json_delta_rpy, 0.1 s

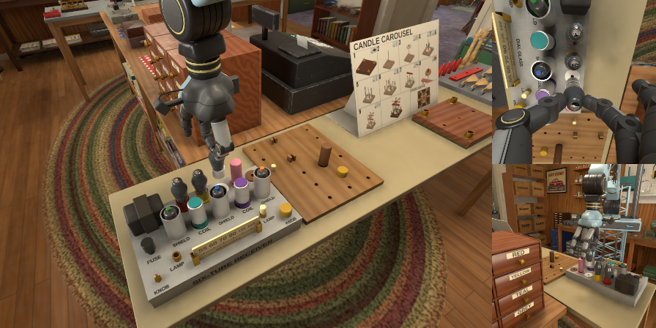R 730 -89 188, 3 -1 -100, 90 -43 3, 20, tips 0 -22 175, 30 94 176, 0 21 177, -30 97 176. Camera 398 239 560, 44 -59 -68, -82 -58 -3

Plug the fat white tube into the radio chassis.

{"arm": {"position": {"x": -0.3, "y": 0.0, "z": -8.4}, "grip": 0.03}}
